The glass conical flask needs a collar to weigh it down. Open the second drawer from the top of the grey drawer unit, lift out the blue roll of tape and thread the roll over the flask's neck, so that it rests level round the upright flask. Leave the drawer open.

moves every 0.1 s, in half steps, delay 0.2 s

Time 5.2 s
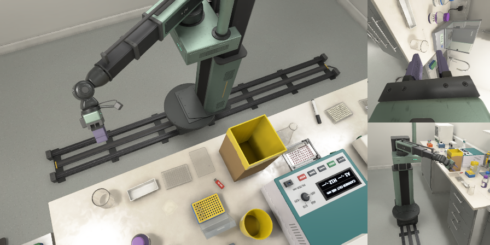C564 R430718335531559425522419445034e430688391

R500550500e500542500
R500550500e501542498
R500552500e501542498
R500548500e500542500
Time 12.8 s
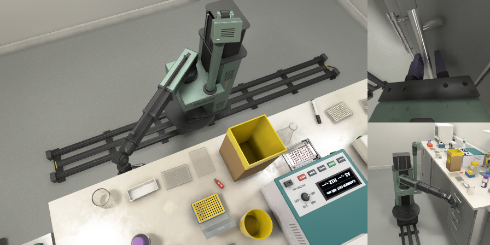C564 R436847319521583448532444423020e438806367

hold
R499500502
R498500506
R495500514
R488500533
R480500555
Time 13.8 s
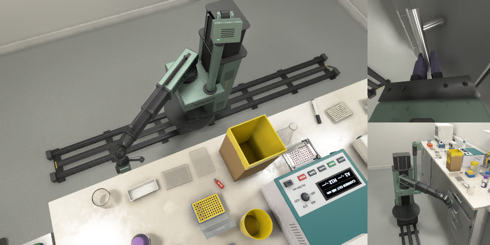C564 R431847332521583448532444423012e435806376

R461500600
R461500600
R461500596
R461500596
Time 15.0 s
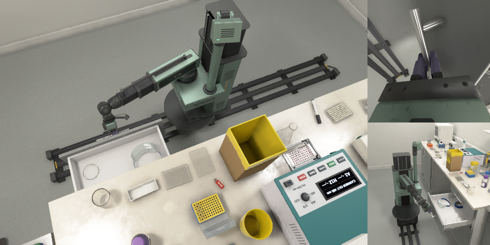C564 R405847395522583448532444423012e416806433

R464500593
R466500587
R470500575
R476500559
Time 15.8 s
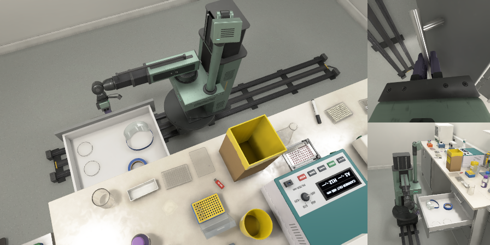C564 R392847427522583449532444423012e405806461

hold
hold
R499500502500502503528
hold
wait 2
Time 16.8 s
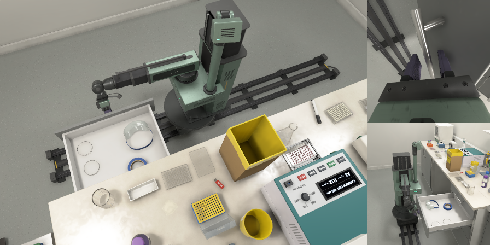C564 R391847428521583449532444423040e405806462

R498492506492500497500
R496486512486500495500
R494478515482500491500
R494470515476502485500
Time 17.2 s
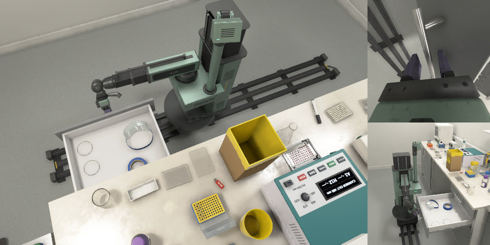C564 R391846429523580445531441426040e404806463

R497462510474504481500
R502460504475506477500
R507458498476506475500
R509458492479508472500
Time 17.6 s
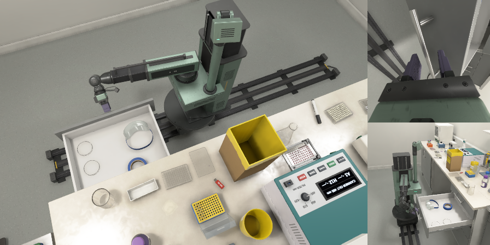C564 R390839432530566431521425437040e400806471

R508456489480508470500
R510454487480508470500
R510452487480508470500
R511450488480508470500
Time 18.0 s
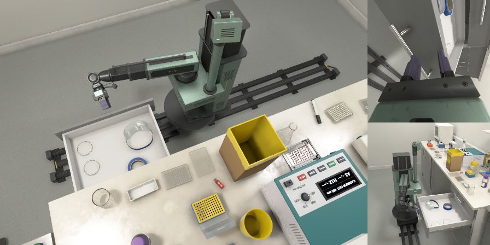C564 R392829430538547420500414449040e398806475

R508448489479508467500
R508448489479508467500
R510450487480508470500
R514454478483510470500
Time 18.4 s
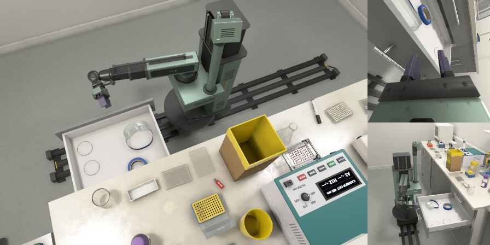C564 R394819428541525412476410463040e398806476

R519460467487512470500
R528470451493514470500
R536480437500516470500
R544492423504518471500
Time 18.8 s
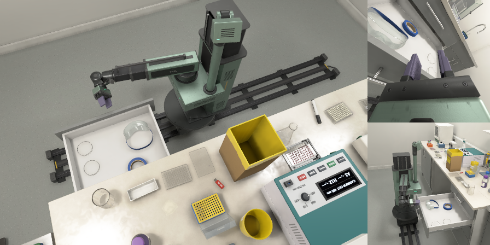C564 R397810422537506407454415476040e402806474

R550500412510518470500
R551504408510518470500
R552506409511518471500
R552510409511520471500
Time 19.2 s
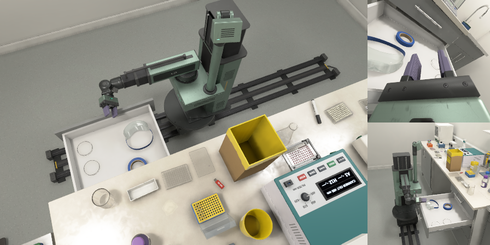C564 R407808404526504404433429479040e416806463

R552512409511520471500
R553516412514518471500
R553522418517516473500
R552530424521516475500
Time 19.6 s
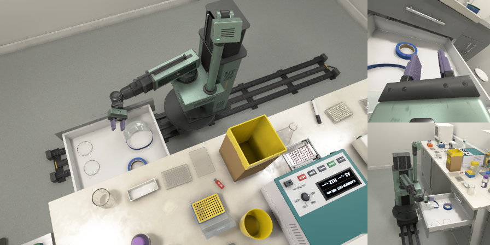C564 R419810384513508401416448484040e432806448

R551534428522516477500
R553538432524514478500
R553544435528514479500
R552544436528514479500
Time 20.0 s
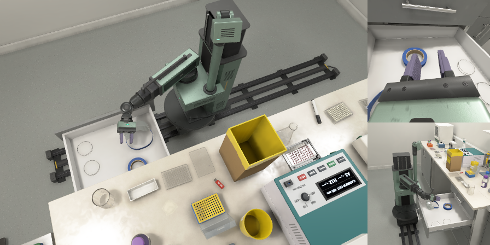C564 R431817368504521402406467489040e445806435

R552544439528512479500
R552542439528512479500
R550540440527512480500
R544534448523510482500
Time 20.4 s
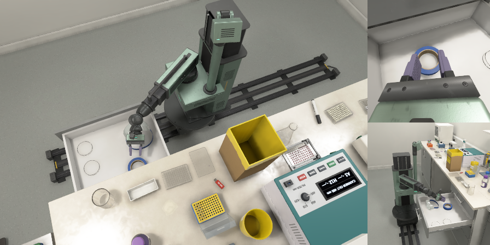C564 R442827354500541409401485493040e455806421

R535528459518508486500
R525520473513506490500
R515512484508504493500
R508506493
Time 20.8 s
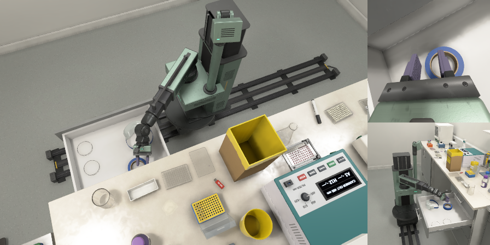C564 R451833343499556417400498499040e463806407

hold
hold
hold
R500504500
R500518500e498518499
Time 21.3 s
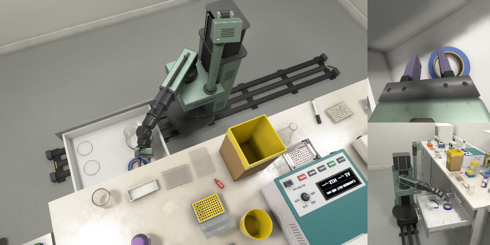C564 R453834341499557418400500501040e464806404

R500534500e498534499
R500544500e498542499
R500544500e498544499
R500534500e498534499
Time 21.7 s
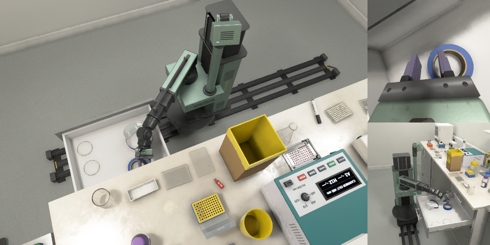C564 R453840342499557418400500501040e464810404

hold
R500502500
hold
hold
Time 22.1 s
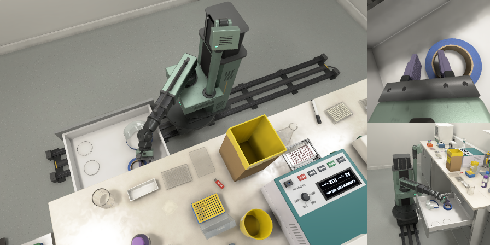C564 R453845342499557418400500501040e464817404

hold
R500500500500500500460
hold
hold
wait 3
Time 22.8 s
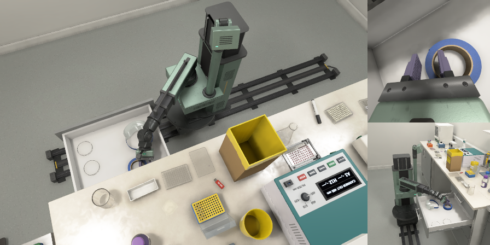C564 R453845341499557418400500501031e464817404

hold
hold
R500498500497500500500
R498488499490500500500
R497474500483500500500
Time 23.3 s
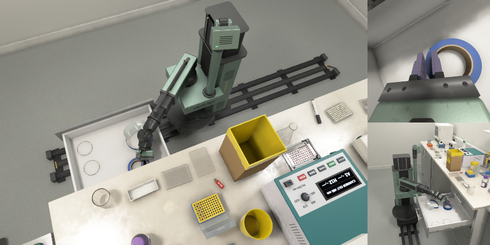C564 R453845342499557418400500501016e464817404

R498460506473500500500
R497448510467500501500
R492444514464500501500
R491448516467500501500
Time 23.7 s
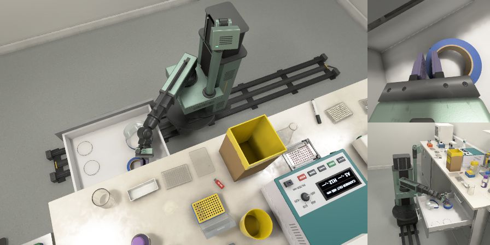C564 R453838342500544410400500500016e464817408

R494460511474500501500
R495476506484500501500
R498490503
hold
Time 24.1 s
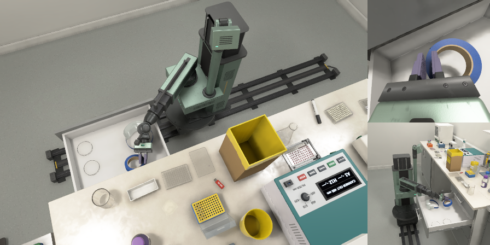C564 R451829345500524403400500500016e463817414

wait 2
R500496500
R500490500
R500484500e502486501
R500478500e502480501
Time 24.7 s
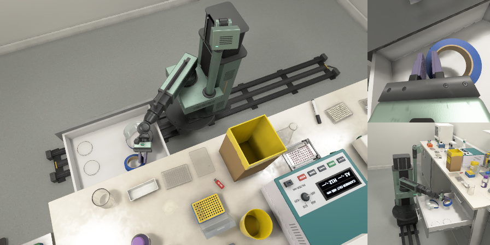C564 R451828345500523403400500500016e463817415

R500472500e502472501
R500466500e502466501
R500460500e502462501
R500454500e502458501
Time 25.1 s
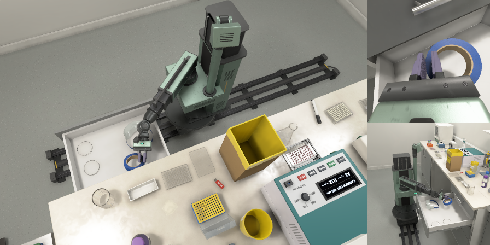C564 R451823345500523403400500500016e463812415

R500448500e502458501
R500444500e500458503
R500446500e500458503
R500448500e502458501
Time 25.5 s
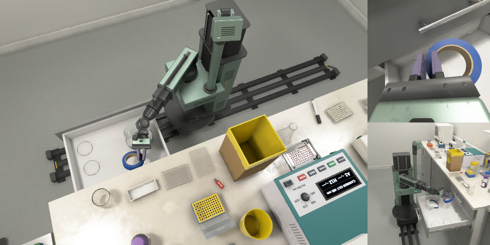C564 R451813345500522402400500500016e463803415

R500450500e502458501
R500452500e502458501
R500452500e502458501
R500452500e502458501
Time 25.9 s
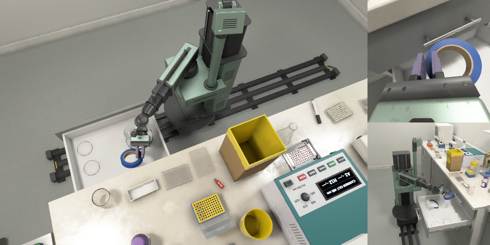C564 R451803345500521402400500500016e463793415

R500448500e502458501
R500448500e502458501
R499452502e502458501
R499452502e502458501
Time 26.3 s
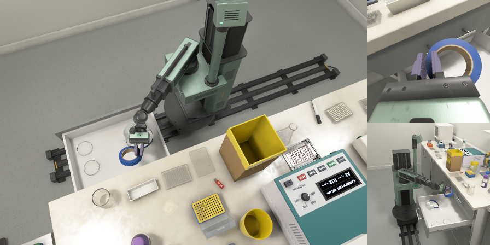C564 R451793345500521402400500500016e463783415

R502450501e502458501
R503450500e502458501
R500450500e500458500
R498448499e500458500
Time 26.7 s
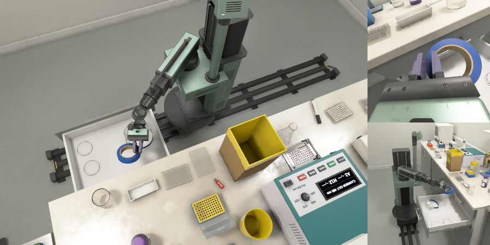C564 R451783345500521402400500500016e463773415

R500452500e500458500
R500452500e502458501
R500450500e502458501
R500450500e502458501
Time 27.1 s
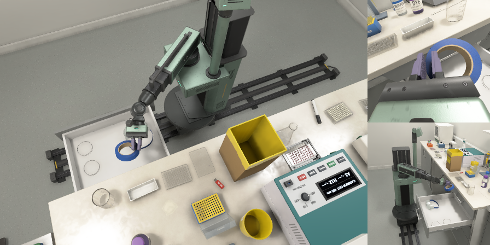C564 R451773345500521402400500500016e463763415

R500450500e502458501
R500452500e502458501
R500450500e502458501
R500450500e502458501
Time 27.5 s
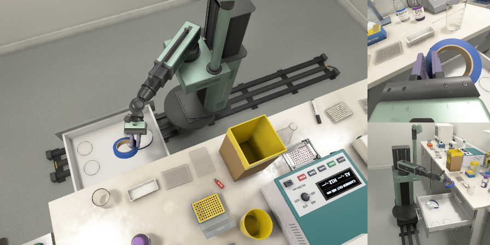C564 R451763345500521402400500500016e463753415

R500450500e502458501
R500450500e502458501
R500452500e502458501
R500452500e502458501
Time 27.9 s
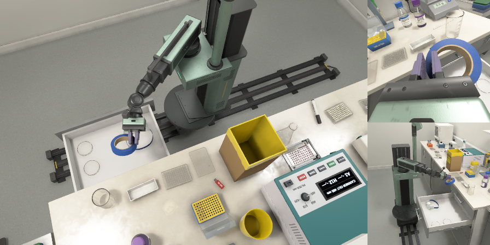C564 R451753345500521402400500500016e463743415

R500452500e502458501
R500450500e502458501
R500450500e502458501
R500454500e502458501
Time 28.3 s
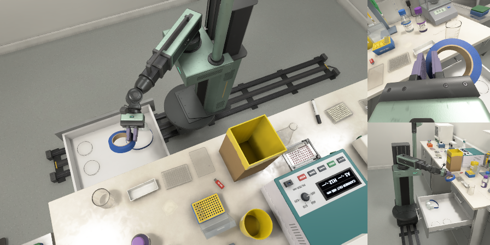C564 R451743345500521402400500500016e463733415

R500458500e502458501
R502466501e502460501
R500474503e502472501
R500482500e500482500
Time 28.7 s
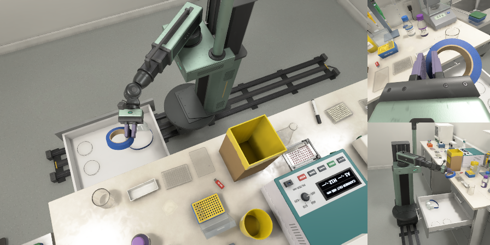C564 R451733345500522402400500500016e463723415

R498490499e500490500
R500496500
hold
hold
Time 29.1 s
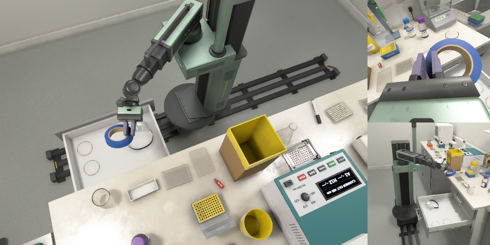C564 R451729345500523403400500500016e463718415

hold
B498500500
B491500500
B481500500
B471500500
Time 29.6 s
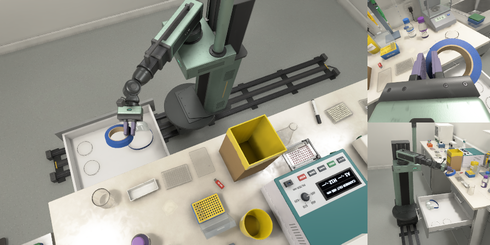C564 R451729345500523403400500500016e464718415

R502498501 B462500500
B454500500
B447501500
B441501500
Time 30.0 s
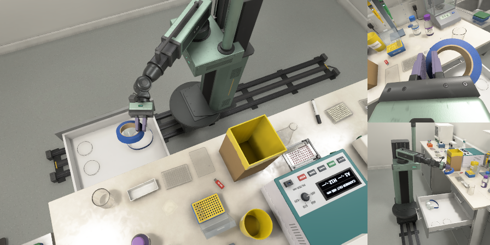C564 R464729351500522403400500500016e475718419

B437500500
B435500501
B435500501
B436500500
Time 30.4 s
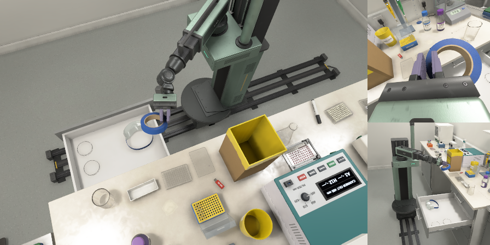C564 R490729361500522403400500500016e499718429

B438501500
B442501500
B448500500
B455500500
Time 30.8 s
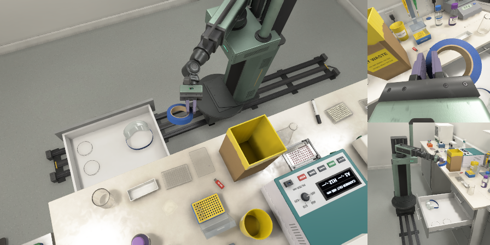C564 R516729372500522403400500500016e525718440

B463500500
B472500500
B482500500
B492500500
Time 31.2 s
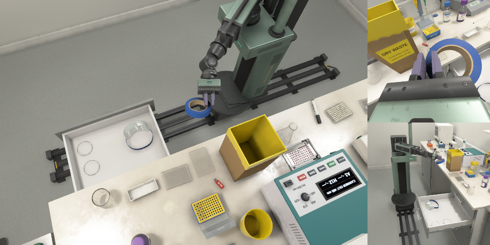C564 R534729379500522403400500500016e545718448

hold
hold
hold
hold
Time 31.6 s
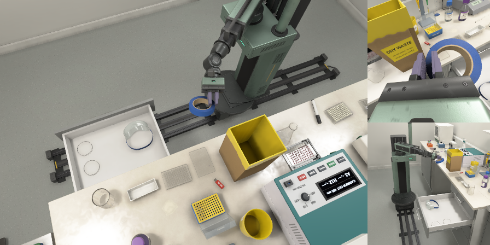C564 R537729380500522403400500500016e549718450

R509500502
R519500501500498500500
R535500506500494500500
R551500508500492500500
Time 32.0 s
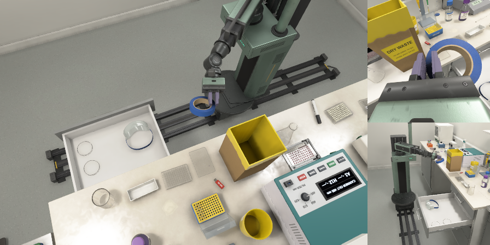C564 R538729381500523403400500500016e550718450

R570498510500490500500
R586500511500488500500
R599500514500486500500
R606498514500484500500
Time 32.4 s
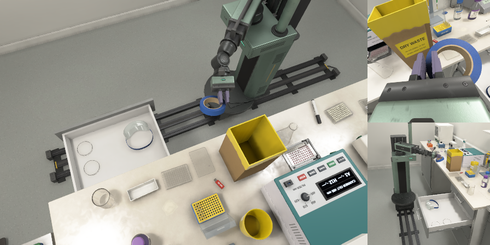C564 R551729383506523403400500493016e557718452

R609500514500484500500
R609500514500484500500
R609500511500484500500
R607500507500484500500
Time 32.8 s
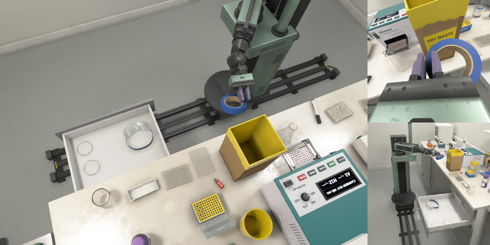C564 R575729386517523404402500483016e572718456

R607500500500484500500
R604498490500486500500
R601498481500488500500
R599500471500488500500
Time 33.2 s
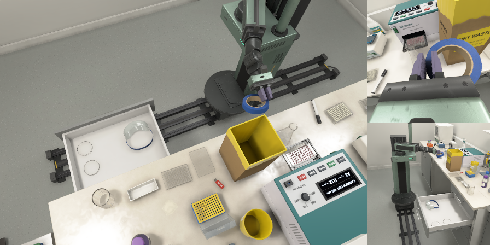C564 R599729387528523407404500472016e586718458

R596500464500488500500
R591500461499488502500
R586498461499488502500
R576498464500488500500
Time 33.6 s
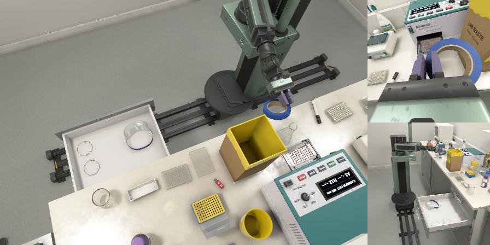C564 R621729380535523409407500464016e600718451

R561500471500490500500
R548500476500494500500
R532500484500496500500
R518500489
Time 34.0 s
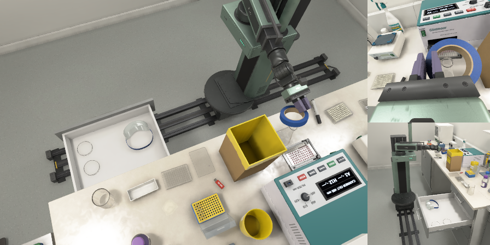C564 R637729374542523412410500457016e611718442

R508498496500498500500
hold
hold
hold
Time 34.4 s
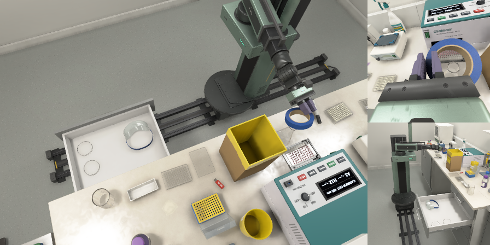C564 R640729372544522413411500455016e614718439

R499510494505500504500
R497520490511500506500
R494534485518500509500
R492544484525500513500
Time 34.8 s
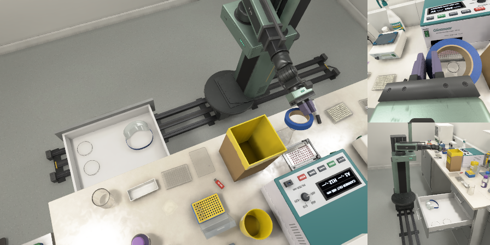C564 R640730371544525414411500455016e614718438

R497546488525500513500
R500542493524500511500
R501532496518500509500
R501522496512500507500
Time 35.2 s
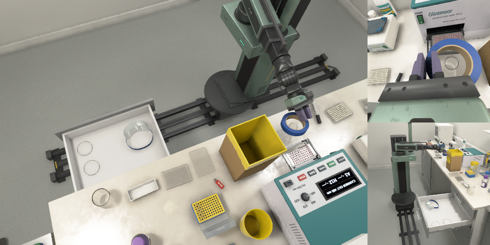C564 R639739368541544420411500455015e615718433

R500510497506500505500
hold
R499500502
hold
